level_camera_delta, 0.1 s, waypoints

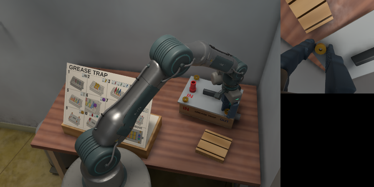R 329 1059 908, 1 100 0, -30 0 95, 35. Base. Camera 1197, -4 72 69, 100 6 0

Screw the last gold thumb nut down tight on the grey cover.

R491500493500419500500 B501500500
